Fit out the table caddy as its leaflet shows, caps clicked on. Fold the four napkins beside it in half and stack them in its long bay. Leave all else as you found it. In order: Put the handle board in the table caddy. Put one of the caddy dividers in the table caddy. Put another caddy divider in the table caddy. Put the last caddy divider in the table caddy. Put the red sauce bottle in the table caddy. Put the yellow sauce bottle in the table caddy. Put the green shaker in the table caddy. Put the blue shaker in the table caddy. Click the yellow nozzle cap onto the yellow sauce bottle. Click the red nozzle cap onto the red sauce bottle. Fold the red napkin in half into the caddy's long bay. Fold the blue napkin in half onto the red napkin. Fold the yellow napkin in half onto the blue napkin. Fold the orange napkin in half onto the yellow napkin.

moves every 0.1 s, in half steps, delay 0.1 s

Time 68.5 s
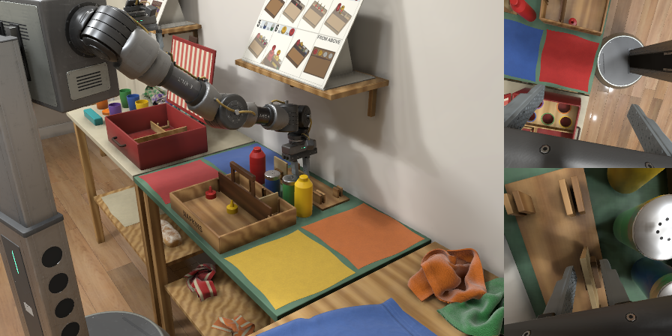C526 R535705630507599488416500445032e476627587 L410605653509598485416500446110e358508697

hold
hold
R500500500500500500468
hold
hold
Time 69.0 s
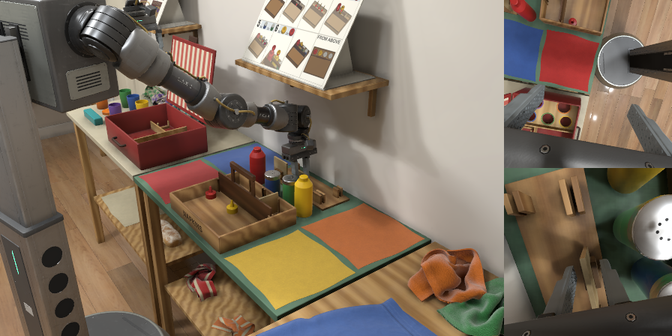C526 R534705630507599488416500445032e476627587 L410605653509598485416500446110e358508697

hold
hold
hold
hold
hold
R500496500 L500496500
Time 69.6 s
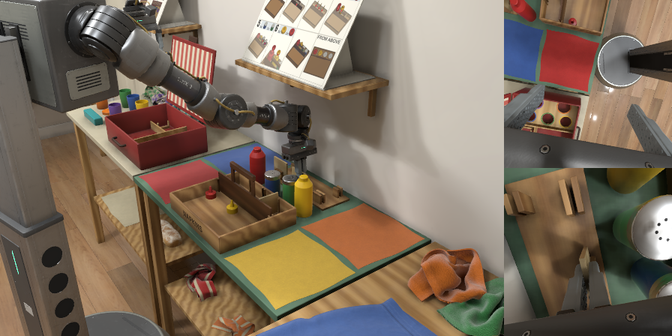C526 R534705630507599488416500445005e476627587 L410605653509598485416500446110e358508697

R500482500e501480502 L500482500e500482500
R500466500e501462502 L500466500e500464500
R500456500e501452502 L499458498e503456501
R499462498e500460500 L497464499e503462501
R499476498e500474500 L498476501e500474500
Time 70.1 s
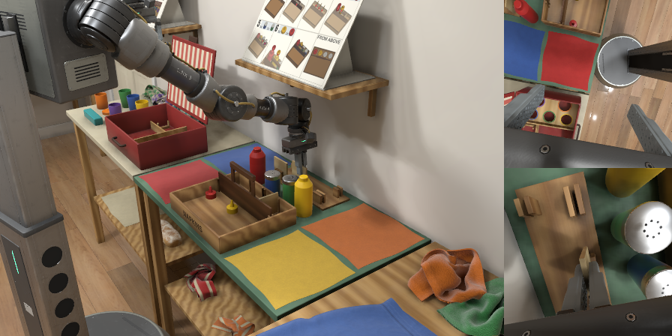C526 R534697630508599488416500445005e476619587 L410597653509598485416500446110e358500697

R500492500 Le500490500
L500500500
hold
hold
hold
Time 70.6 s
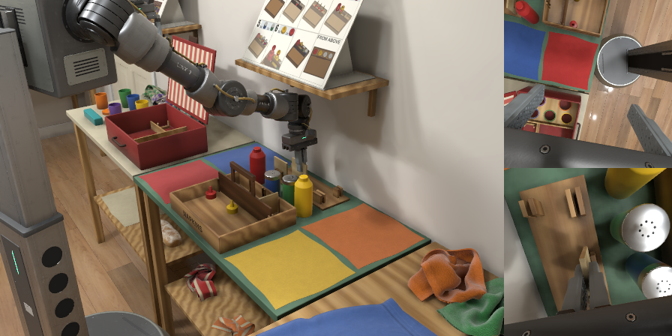C526 R535696630507599488416500445005e476617588 L410596653509598485416500446110e358498697

R500496500503496496500
R500494500503494494500
R499490498505490488500
R502486499508484485500
R502484499509480479500
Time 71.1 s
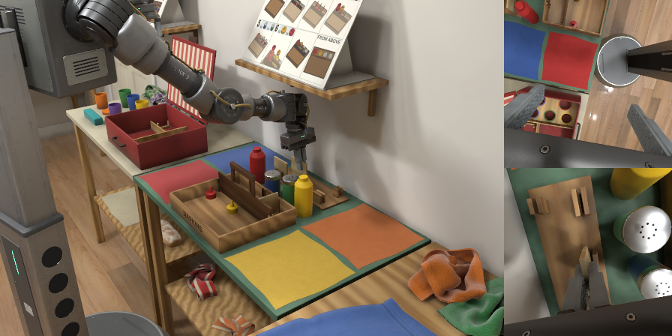C526 R535694630516598493421508439005e473624581 L410596653509598485416500446110e358498697

R503480501512478476500
R498478501514476475500
R500478500512476476500
R501478502511478474500
R502476504511478474500
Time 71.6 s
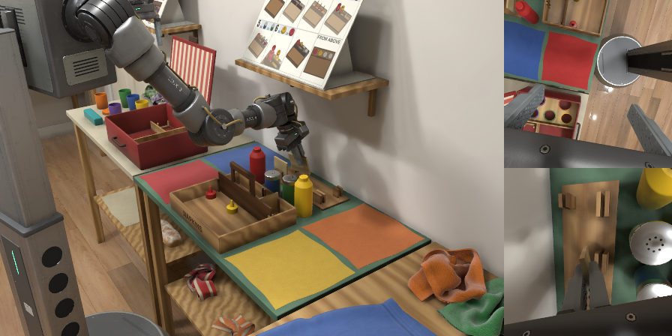C526 R535688631538592508439531427005e467633566 L410596653509598485416500446110e358498697

R499476503512476476500
R497476499508474477500
R491478496502472478500
R487480493496470480500
R485480492491470482500
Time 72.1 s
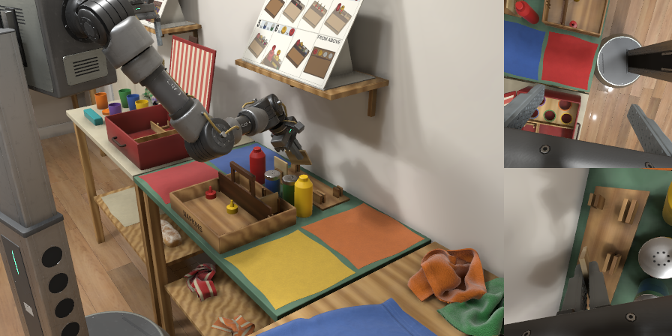C526 R533682630552582523466544417005e468633550 L410596653509598485416500446110e358498697

R486480491491470482500e523482454
R487480493491470482500
R486480491491470482500
R486482494492472484500
R486484494492476486500
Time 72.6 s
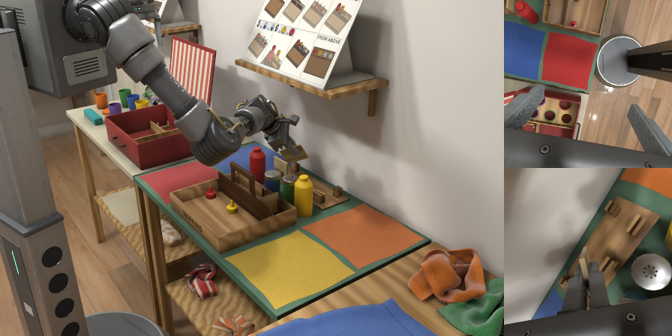C526 R530677628557576531496540408005e473628539 L410596653509598485416500446110e358498697

R489488497494482489500
R495492498496488493500
R497496499
hold
hold
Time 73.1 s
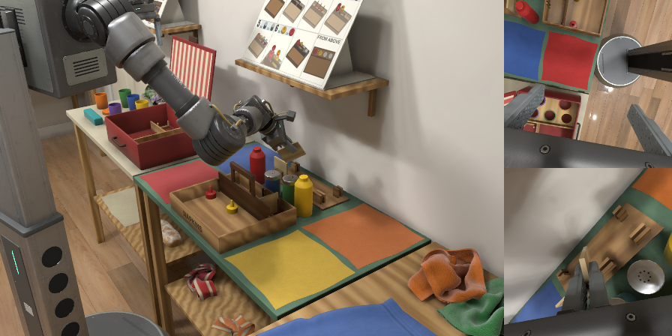C526 R528675627558574534507537407005e475626535 L410596653509598485416500446110e358498697

R496500497498496501500
R491500496494492501500
R485500492488486502500
R478502489483480502500
R473502487479476502500
R469504485477472503500e506496503
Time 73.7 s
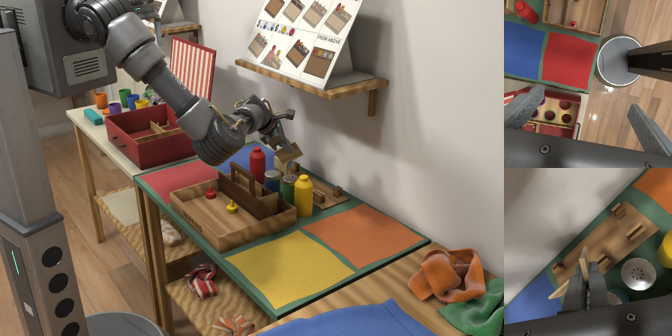C526 R525676626553578533518528406005e475626534 L410596653509598485416500446110e358498697

R469504485475470504500
R470504482475470504500
R468502483475470504500
R468504483475470504500
R466508482475472509500
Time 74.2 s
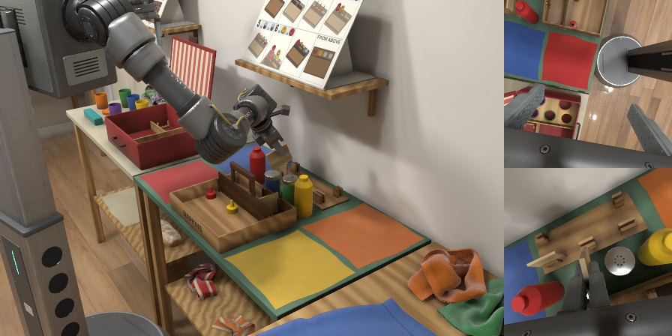C526 R516676621543586529543509410005e477626537 L410596653509598485416500446110e358498697

R462512479475478513500e519488535
R454518477477486521500e543464534
R450524470478494527500e568432525
R453526466480498531500e569426520 L500500500
R460524467483500527500e552438517
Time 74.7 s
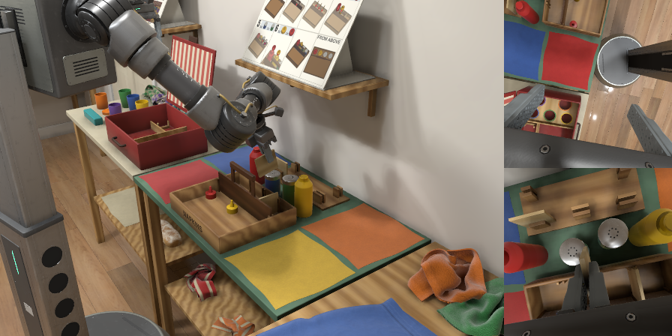C526 R505681615525595516555500417005e488615544 L410596653509598485416500446110e358498697

R469518476486502521500e534460516
R478510484490502515500e518476513
R487504493e508488507
R495502498
hold
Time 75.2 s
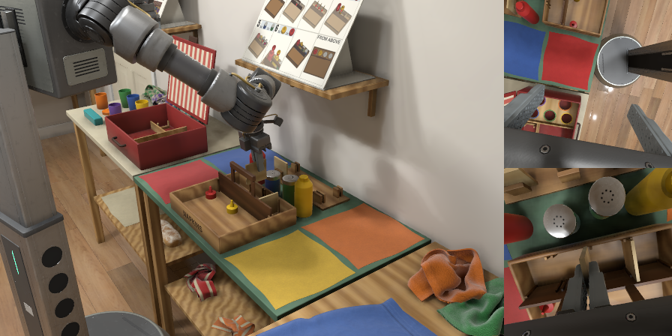C526 R499684611512599507555500416005e492609546 L410596653509598485416500446110e358498697

hold
hold
R500502500
R500504500e506492499
R499508498501500502500e508490498
R502508499e506490499
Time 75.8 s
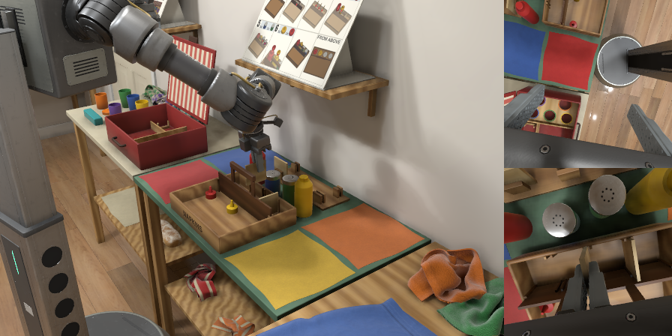C526 R499685610512599507555499416005e493608546 L410596653509598485416500446110e358499697

R499510498499500503500e503494501
R498510496497498504500e503494505
R496512497498498505500e504496507
R496512497498500505500e504496507
R497510499496500505500e503496510
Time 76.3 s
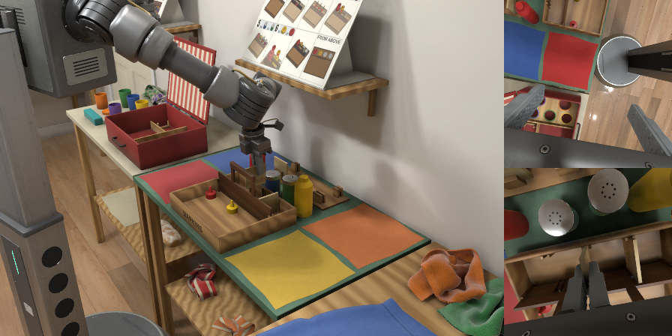C526 R499688610508599506555501417005e494607547 L410596653509598485416500446110e358499697

R497510499497500504500e502496508
R497512499e502498504
R498512496e502498499
R499510498e499500498
R497510499501500497500e498502496
